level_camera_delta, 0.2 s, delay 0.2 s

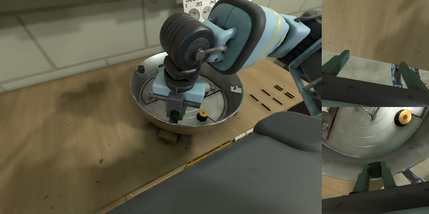R 41 313 221, 0 100 0, 96 0 -28, 25. L -466 266 -58, 1 100 0, 90 -1 43, 110. Base. Head -26 52. Camera 415, 0 78 62, 100 0 0

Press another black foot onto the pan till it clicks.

R500497500500500500515 L500500500 B500500500 E500500
